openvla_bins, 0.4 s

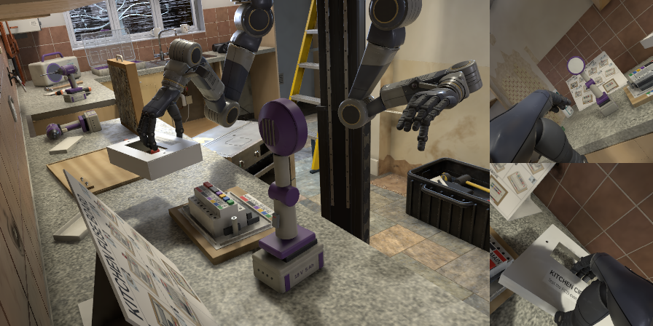R -206 -58 1058, 11 92 37, -73 33 -60, 63, tips 16 8 124, 21 86 125, 4 86 125, -12 88 122, -27 83 109. L 370 -60 888, -39 92 -10, 63 34 70, 96, tips 15 12 123, 21 -106 124, 4 -106 125, -13 -107 122, -28 -104 102. Base. Camera 1402, -10 -92 -37

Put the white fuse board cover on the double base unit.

131 126 129 128 128 128 128 128 128 128 128 128 128 128 128 128 128 128 128 128 128 128 131 127 129 128 128 128 255 128 128 128 128 128 128 128 128 128 128 128 128 128 128 128 90 174 95
